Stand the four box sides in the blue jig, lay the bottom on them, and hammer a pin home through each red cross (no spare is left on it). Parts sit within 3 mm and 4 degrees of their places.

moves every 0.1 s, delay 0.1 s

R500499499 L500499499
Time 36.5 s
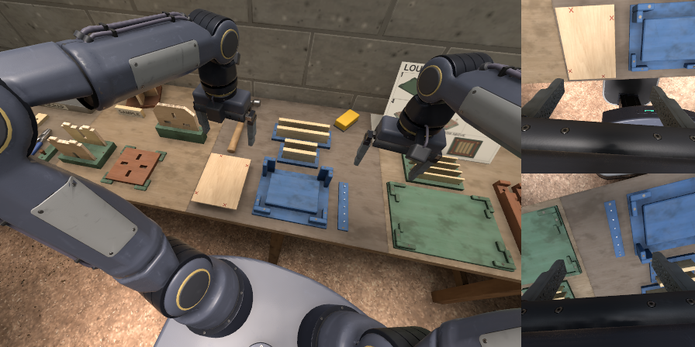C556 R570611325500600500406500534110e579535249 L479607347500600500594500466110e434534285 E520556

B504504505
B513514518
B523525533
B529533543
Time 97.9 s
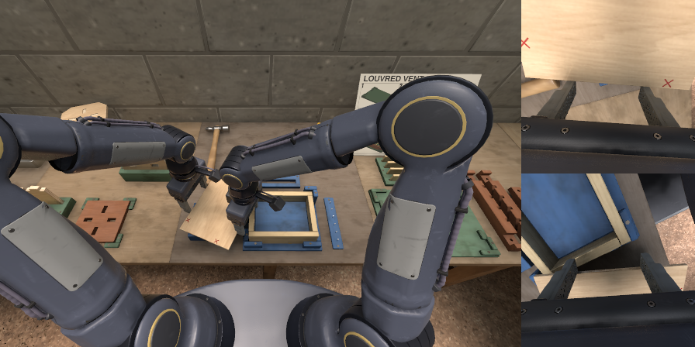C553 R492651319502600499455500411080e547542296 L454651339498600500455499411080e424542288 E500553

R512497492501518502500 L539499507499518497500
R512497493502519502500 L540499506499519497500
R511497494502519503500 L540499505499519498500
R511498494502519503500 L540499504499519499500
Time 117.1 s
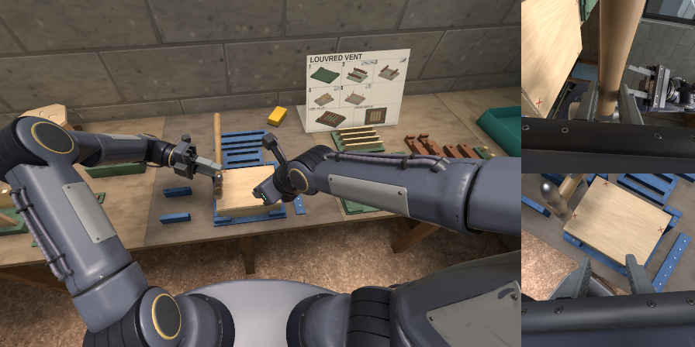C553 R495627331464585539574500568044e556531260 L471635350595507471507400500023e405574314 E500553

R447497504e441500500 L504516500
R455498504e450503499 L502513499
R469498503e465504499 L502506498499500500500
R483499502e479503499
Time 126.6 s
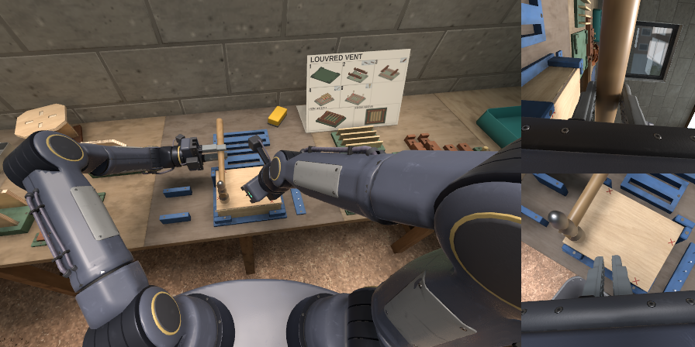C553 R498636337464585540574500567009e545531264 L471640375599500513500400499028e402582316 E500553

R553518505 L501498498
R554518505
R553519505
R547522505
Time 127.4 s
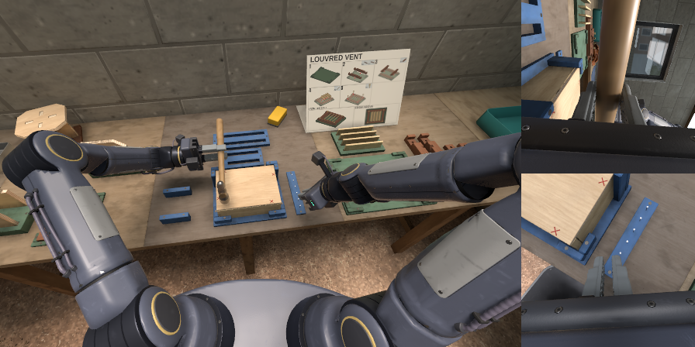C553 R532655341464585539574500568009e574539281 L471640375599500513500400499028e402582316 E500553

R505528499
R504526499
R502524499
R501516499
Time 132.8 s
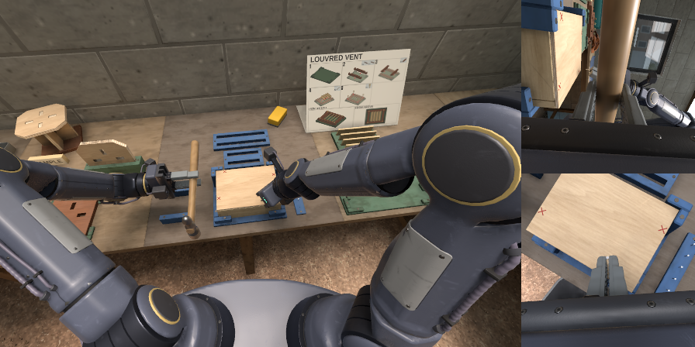C553 R495648341465585539574500567002e537535278 L454638347599500513500400504028e392571299 E500553

R447499498
R450499498e453510487
R454500498e457512487
R469505499e472511496
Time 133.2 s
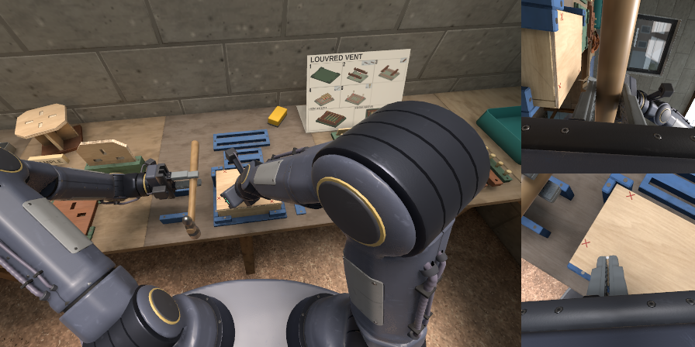C553 R473648340465585539574500567002e517539272 L455638347599500513499400504028e393571299 E500553

R485510499e487508507
R496508499e498504510
Re500501505
hold
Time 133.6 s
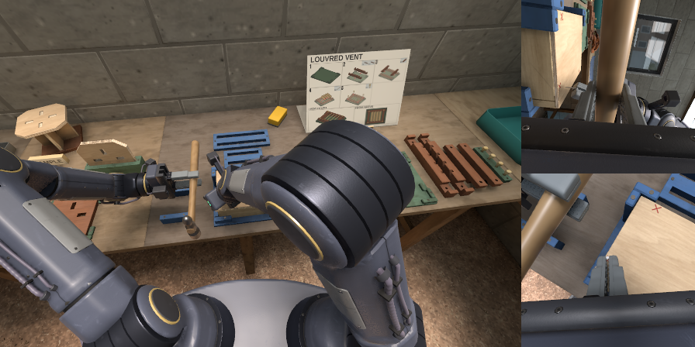C553 R467652340464585539574500567002e513541274 L455638347599500513500400504028e393571299 E500553

hold
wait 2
R502500499
hold
hold
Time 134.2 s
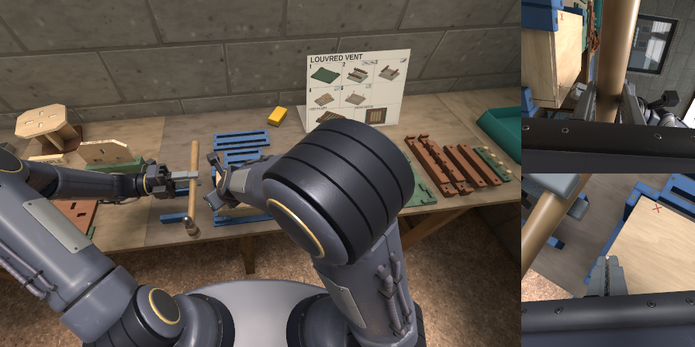C553 R467652340464585539574500567002e514541275 L455638347599500513499400504028e393571299 E500553

hold
R502502499
R502505499
R501505499
R501503499
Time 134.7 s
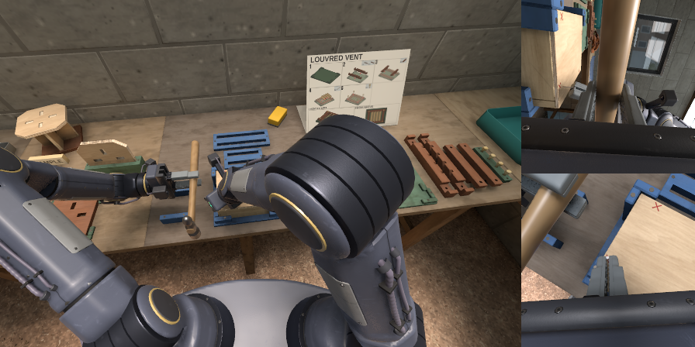C553 R467653340464585539574500567002e514542277 L455638347599500513499400504028e393571299 E500553

R501502499501500501500
R501502499502500502500
R501503499503500502500
R501504499503500502500
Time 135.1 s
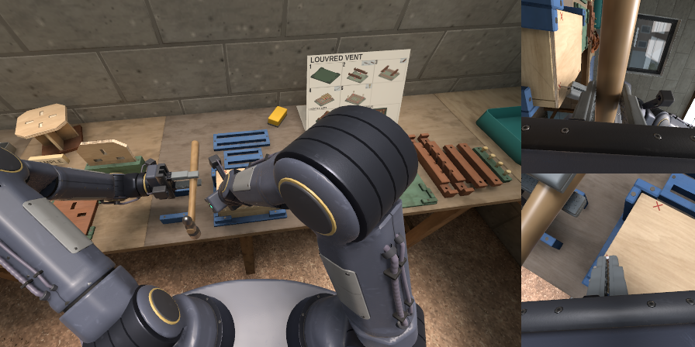C553 R467654340463583541574500567003e519541281 L455638347599500513499400504028e393571299 E500553

R502504498502499502500
R502504499502499503507
R502504499502500503500
R501504499502500502500
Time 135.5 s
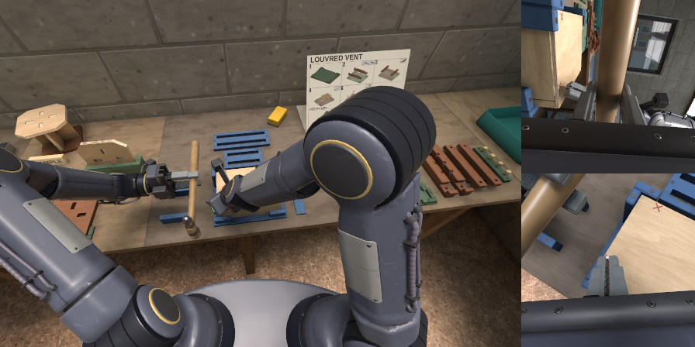C553 R467655341459580545574500567003e527542291 L455638347599500513499400504028e393571299 E500553

R501503498502500502500
R501502498502500502507
R501501498
hold
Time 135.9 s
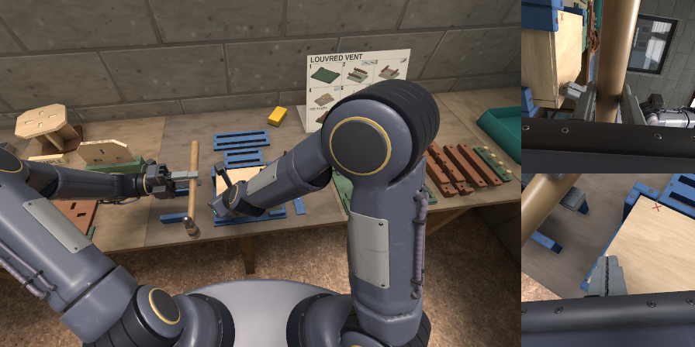C553 R467655340457577547574500567001e530544295 L455638347599500513499400504028e393571299 E500553

R500498499
R500496499
hold
R501498499
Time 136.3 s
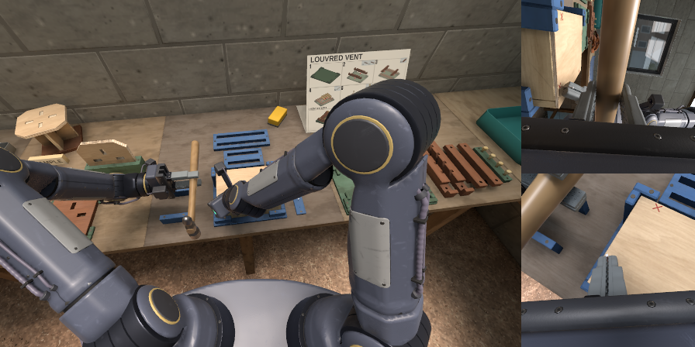C553 R467655340457577547574500567001e530543294 L455638347599500513499400504028e393571299 E500553

hold
hold
R501500499502500502500
R501501499504500503500
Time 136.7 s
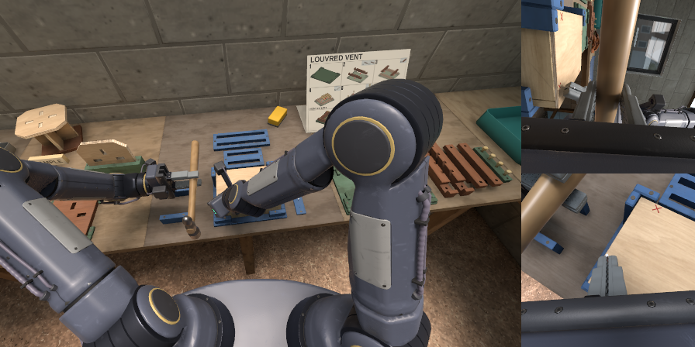C553 R467655340457576548574500567001e531544295 L455638347599500513499400504028e393571299 E500553

R501501500503500503500
R500500499502500502500
R501501499
R501502499
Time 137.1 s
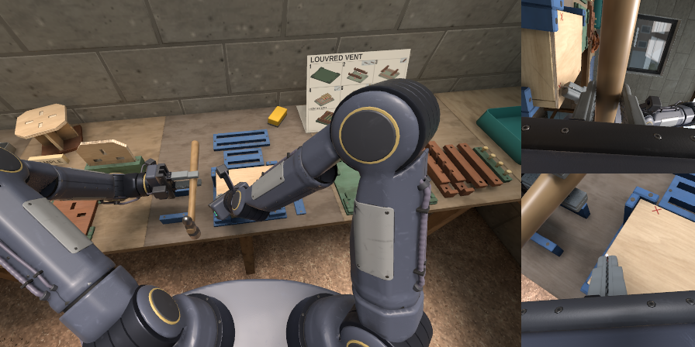C553 R467655340455573550574500567001e534546299 L455638347599500513499400504028e393571299 E500553

R501502499
R501503499
hold
hold
hold
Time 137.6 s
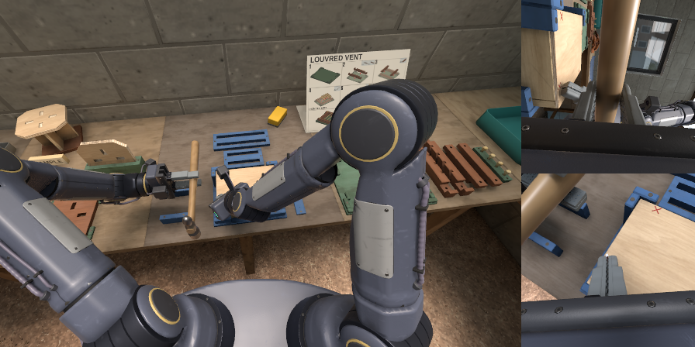C553 R467656341454573551574500567001e534546300 L455638347599500513499400504028e392571299 E500553

L500498506497500499504
L499498515494500499500
L497499528490500499500
L495499540487499498500
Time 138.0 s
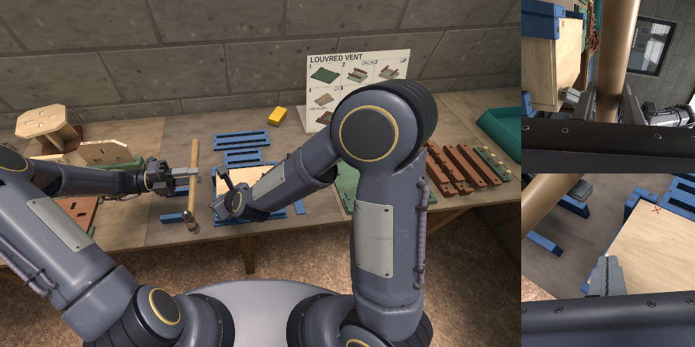C553 R467655341454573551574500567001e534546300 L454638353599500512499401511028e393573302 E500553

L495498547486499498500
L496498549485499498500
L503499544486499498500
L512499537488499498500
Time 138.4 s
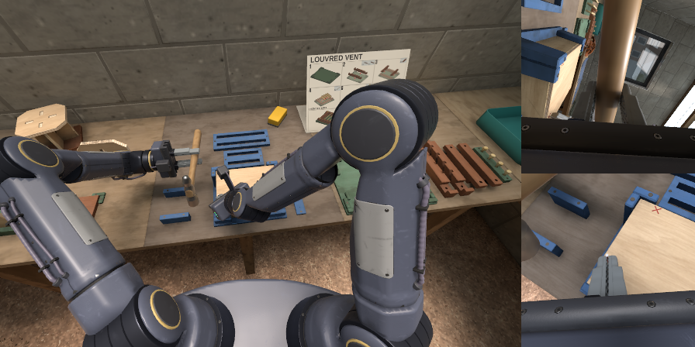C553 R467655340454573551574500567001e534546299 L452638373599500513496405530028e397581311 E500553

L522499525493499499500
L527499514e514502512
L525499506
L519499502
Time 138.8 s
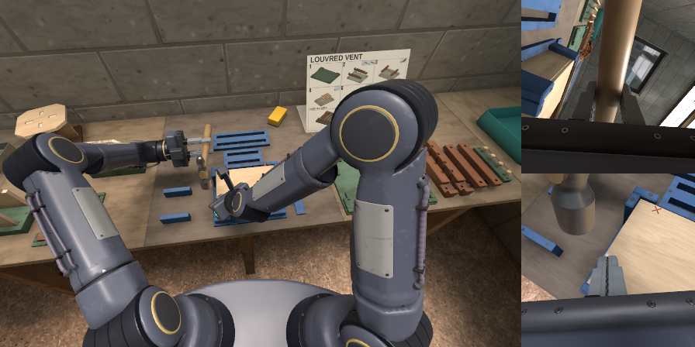C553 R467656340454573551574500567001e534546299 L462638381599500514495406534028e402583317 E500553

L511499500
hold
hold
hold
L501497500498500500500
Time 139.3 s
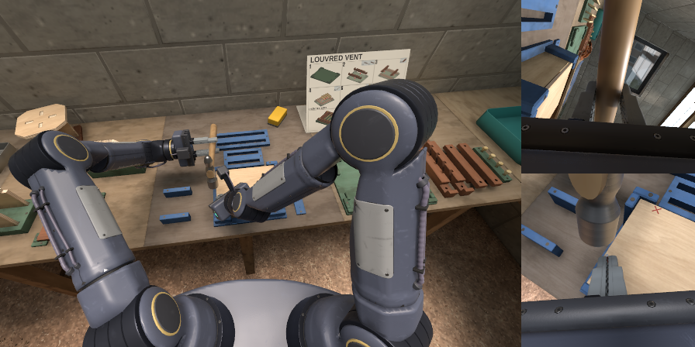C553 R467656340454573551574500567001e534546299 L464639381599500513495406534028e403583317 E500553

L502497500501501501500
L502497499522501504500
L501498499537501505500
L500499499507500500500
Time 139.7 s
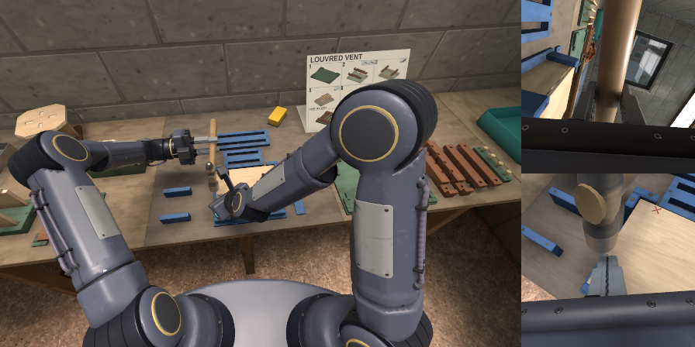C553 R467656340454573551574500567001e534546300 L464638381599501512500400506028e402584317 E500553

L501499499473500496500
L502499498491500499500
L501498499524500503500
L500499499506500501500
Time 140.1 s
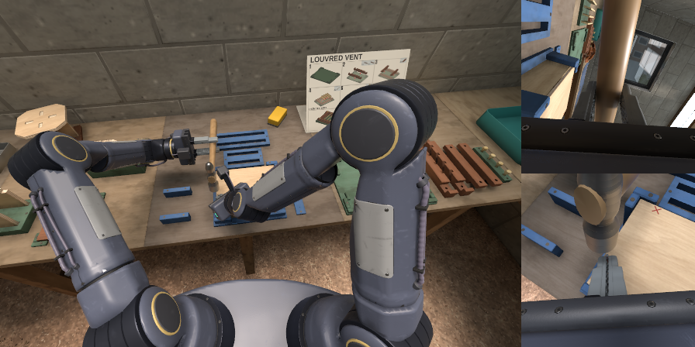C553 R467655340454573551574500567001e534546300 L464638381599501513500400506028e402584317 E500553

L501499499473500496500
L502499499491500499500e504498502
L502498499523500503500
L501498499507500501500
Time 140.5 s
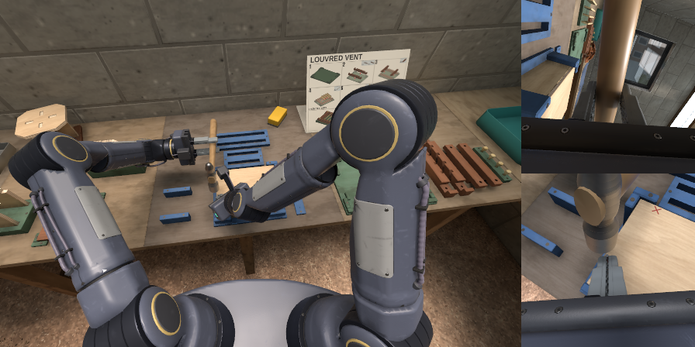C553 R467656340454573551574500567001e534546300 L465639381599501512500400506028e402584317 E500553

L500499499473500496500
L501498499491500499500
L501499499524500503500
L500499498506500501500
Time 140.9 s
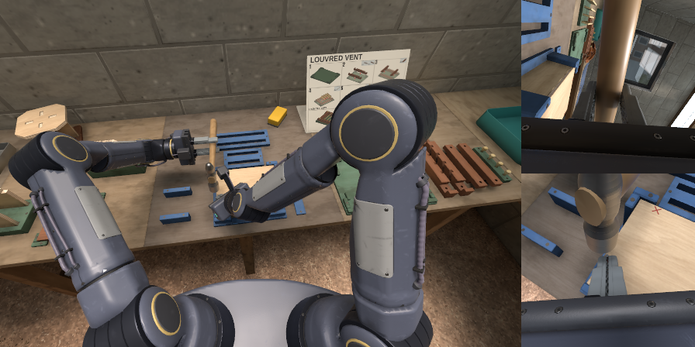C553 R467656340454573551574500567001e534546300 L464639381599501512500400506028e402584317 E500553

L501498499473500496500
L502498499491500499500e504498502
L502498499523500503500
L500499499506500501500
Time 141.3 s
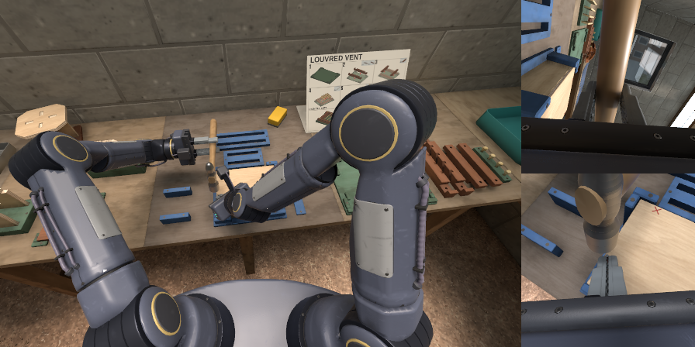C553 R467656340454573551574500567001e534546300 L465639381599501512500400506028e402584317 E500553

L500498499473500496500
L502498499491500498500
L501499499523500503500
L500499499506500501500
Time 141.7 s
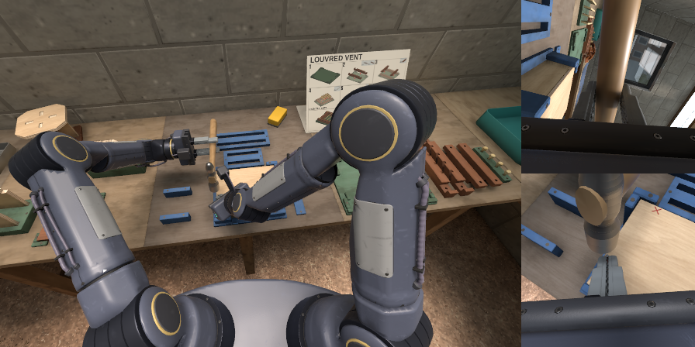C553 R467656340454573551574500567001e534546300 L464639381599501512500400506028e402584317 E500553

L501498499469500496500
L502498499467500495500
hold
L500499499497500500500
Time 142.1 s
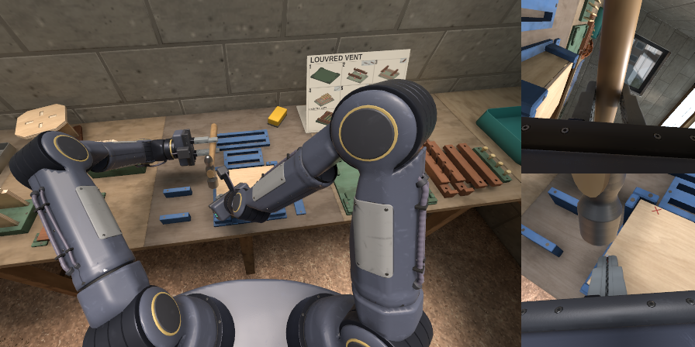C553 R467656340454573551574500567001e534546300 L464639381599500512496407535028e403584317 E500553

hold
hold
L502498498
L502498497503500500500e503499501
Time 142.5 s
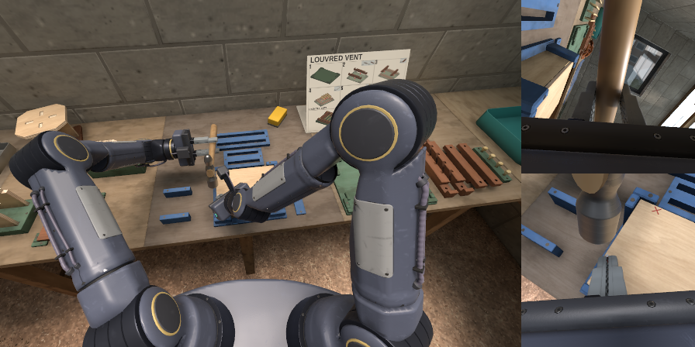C553 R467656340454573551574500567001e534546300 L464639381599501512496407536028e403584317 E500553

L502499498523500503500
L501499499537501505500
L501498499509500501500
L501498499474500496500
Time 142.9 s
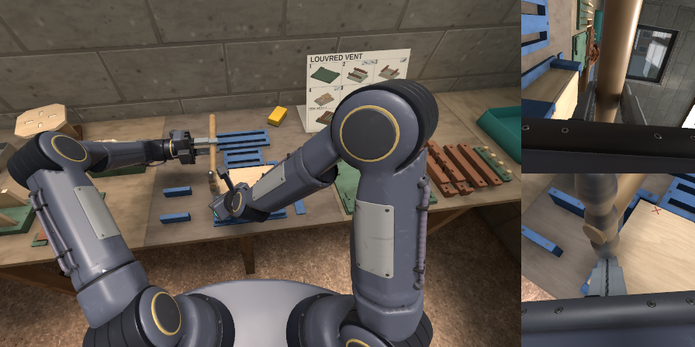C553 R467655340454573551574500567001e534546299 L465638380599501512500400507028e402584317 E500553

L502498499491500499500
L501499499523500503500
L500499499506500501500
L500498499473500496500
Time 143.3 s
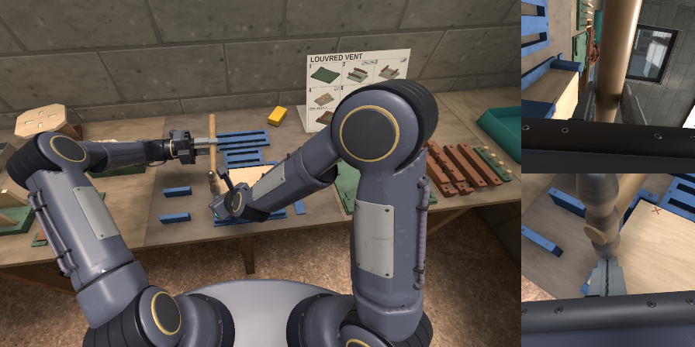C553 R467655341454573551574500567001e534546299 L465639380599501512500400508028e402584317 E500553

L501498499491500499500
L501499499524500503500
L501499499507500501500e501500501
L501498499474500496500
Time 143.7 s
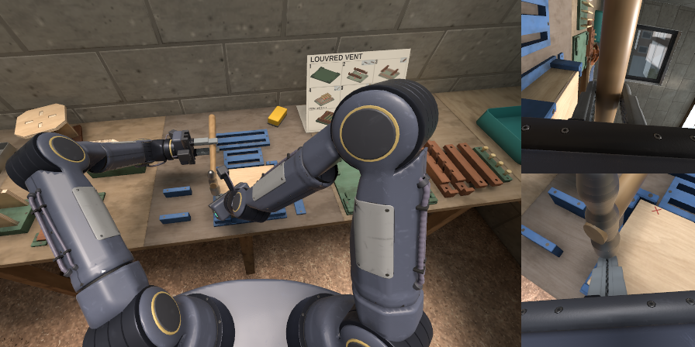C553 R467655341454573551574500567001e534546300 L465639380599501512500400508028e402584317 E500553

L502498499491500499500
L501499499524500503500
L501498498506500501500
L500498499473500496500
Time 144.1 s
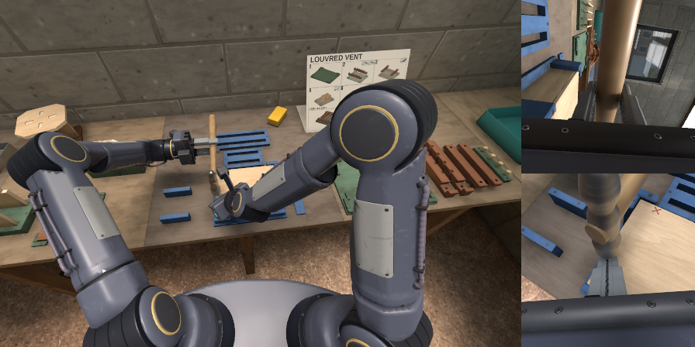C553 R467655340454573551574500567001e534546300 L465639380599501512500400508028e402584317 E500553

L502498499491500498500
L501499499524500503500
L501499498507500501500
L501498499473500496500e507498504
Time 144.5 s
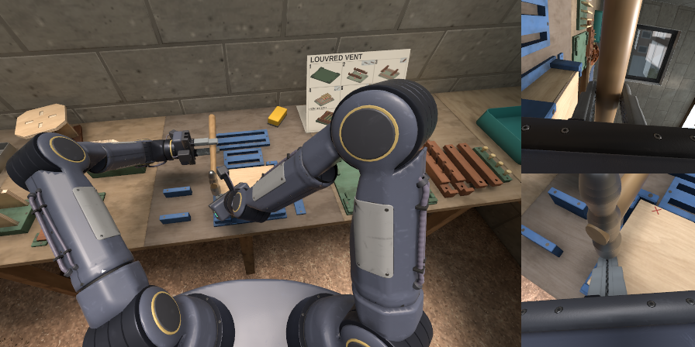C553 R467655341454573551574500567001e534546300 L465639380599501512500400508028e402584317 E500553

L501498499491500499500
L501498500523500503500
L500499499507500501500
L501499499470500496500
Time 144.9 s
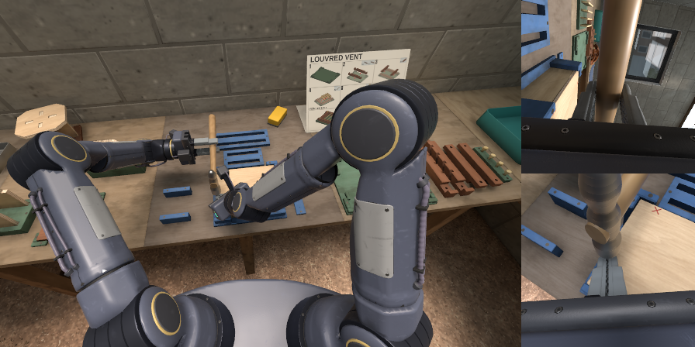C553 R467655340454573551574500567001e534546300 L464639380599501512500400508028e402584317 E500553

L502498499467500496500
hold
hold
hold
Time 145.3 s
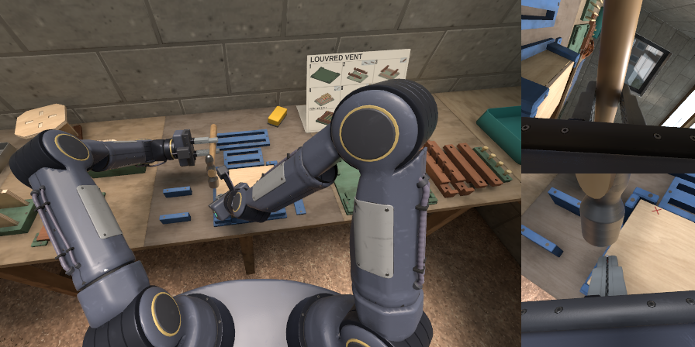C553 R467655340454573551574500567001e534546300 L465639380599501512497406535028e404583317 E500553

hold
L493498498
L483497495
L472497486501500500500
L469497475503500500500
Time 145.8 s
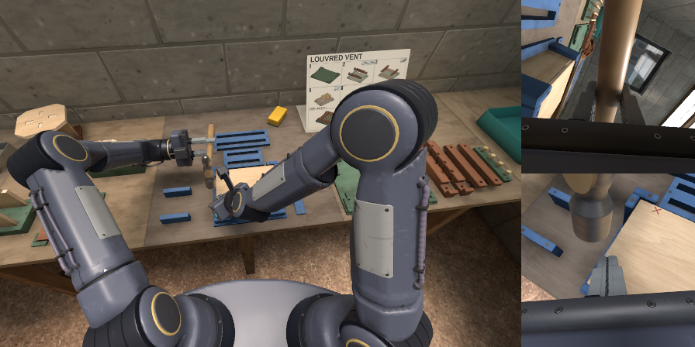C553 R467655340454573551574500567001e534546299 L460638379599501512497406535028e401582315 E500553

L480497460508500500500
L496497450513501501500e490479478
L505498446514501502500
L508498448513502502500
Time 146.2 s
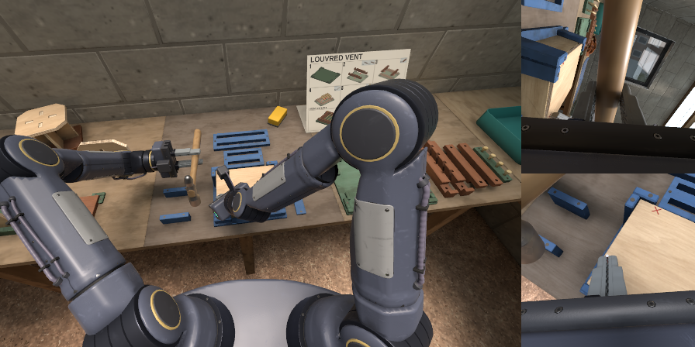C553 R467655341454573551574500567001e534546300 L453638362599501512499402519028e396575306 E500553

L507498459510502501500
L505498474506501500500
L503499487
L502499494
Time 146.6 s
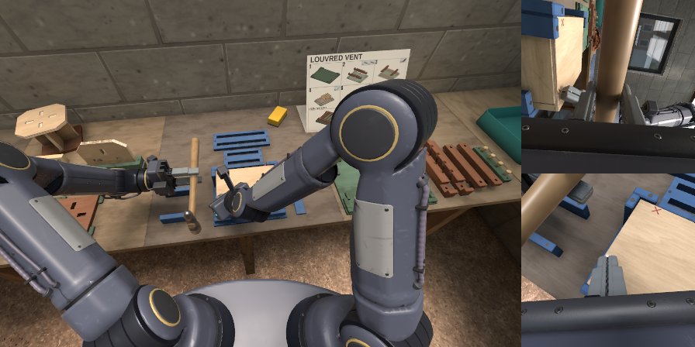C553 R467655341454573551574500567001e534546300 L455638348599501511500400504028e394570300 E500553

hold
hold
hold
hold
L500499506497500500500
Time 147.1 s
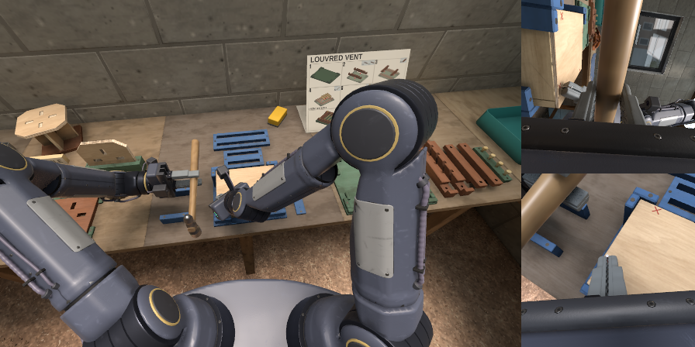C553 R467655341454573551574500567001e534546300 L455638347599501511500400504028e394570300 E500553

L499499515494500499500
L497498528490500499500
L496498539487500499500
L495499546485500498500
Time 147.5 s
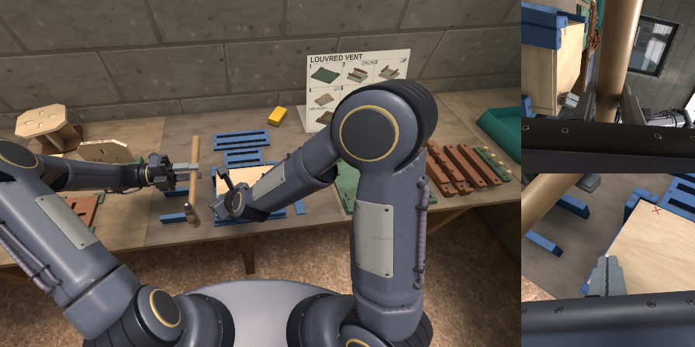C553 R467655341454573551574500567001e534546300 L453638358600501510500401516028e395574305 E500553

L496499547485500498500
L503499541487499499500
L513498534489499499500
L522499523493499499500
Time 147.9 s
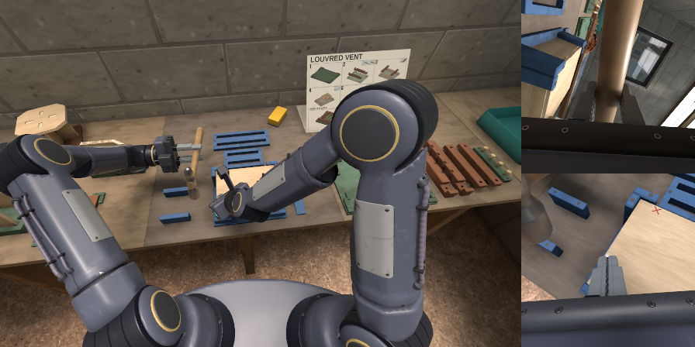C553 R467655340454573551574500567001e534546299 L454638376600501509498406533028e400583314 E500553

L526500513
L525500506
L519499503498500500500
L510498501
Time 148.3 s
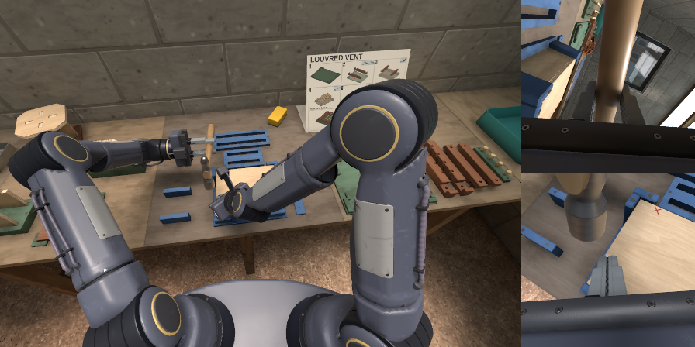C553 R467655340454573551574500567001e534546299 L464639380599501510497406535028e403584317 E500553

L504498499
hold
hold
L501499499523500502500
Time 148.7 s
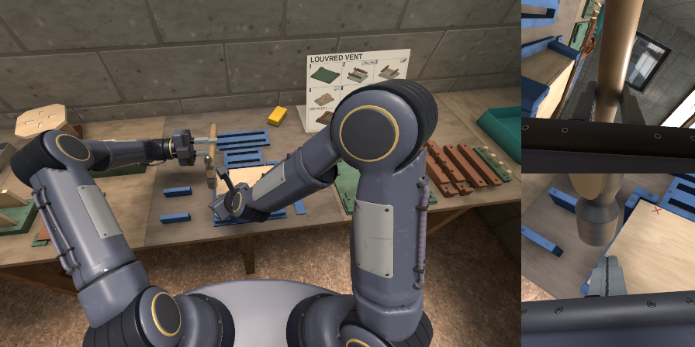C553 R467655340454573551574500567001e534546299 L464638380600501510498406535028e404583318 E500553

L502499499539501503500e496505500
L501499499510500500500
L501498499473500496500
L501498498490500499500
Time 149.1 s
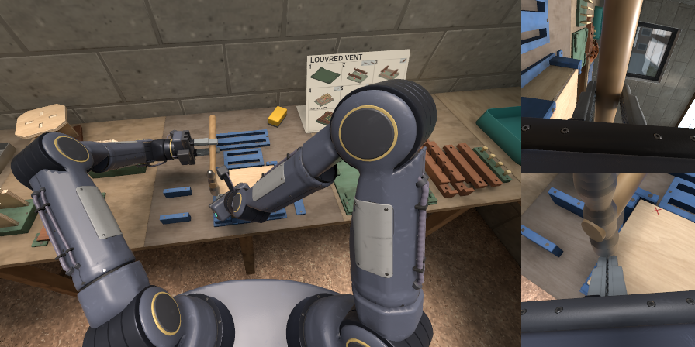C553 R467656340454573551574500567001e534546300 L465639380600500510498403522028e403584318 E500553

L501498499524500503500
L501499499506500501500
L501499499474500497500
L502498499491500498500
